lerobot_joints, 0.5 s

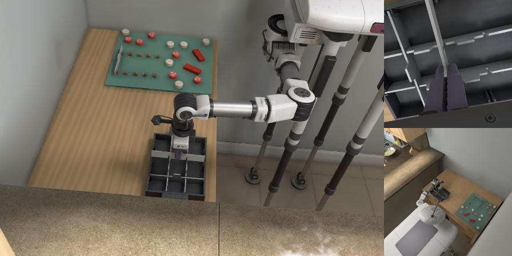R joints -97 98 87 90 82 91 7, 594 435 81, 4 0 -100, -1 -100 0, 2. Torso joints 598. Base. Camera 602 1287 1140, -4 -68 -74, -100 -3 8
{"j1.pos": -96.8, "j2.pos": 97.6, "j3.pos": 86.6, "j4.pos": 89.5, "j5.pos": 82.0, "j6.pos": 91.2, "j7.pos": 7.4, "grip.pos": 2, "t1.pos": 597.9, "forward.pos": 0.0, "left.pos": 0.0, "turn_left.pos": 0.0}

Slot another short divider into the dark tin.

{"j1.pos": -97.2, "j2.pos": 96.9, "j3.pos": 87.2, "j4.pos": 89.8, "j5.pos": 82.6, "j6.pos": 90.3, "j7.pos": 7.8, "grip.pos": 0, "t1.pos": 597.9, "forward.pos": 0.0, "left.pos": 0.0, "turn_left.pos": 0.0}
